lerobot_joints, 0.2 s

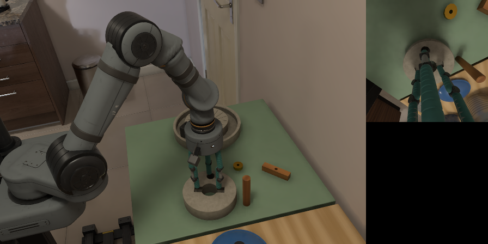R joints 35 -57 33 119 -8 32 -88, 490 28 844, 0 0 -100, 98 20 0, 58. Torso joints 732. Camera 363 -666 1593, 9 80 -60, 97 -19 -11
{"j1.pos": 35.3, "j2.pos": -56.7, "j3.pos": 33.2, "j4.pos": 119.4, "j5.pos": -8.0, "j6.pos": 32.0, "j7.pos": -88.4, "grip.pos": 45, "t1.pos": 731.5}

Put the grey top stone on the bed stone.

{"j1.pos": 35.4, "j2.pos": -56.6, "j3.pos": 33.9, "j4.pos": 119.2, "j5.pos": -7.8, "j6.pos": 31.3, "j7.pos": -88.2, "grip.pos": 45, "t1.pos": 731.5}
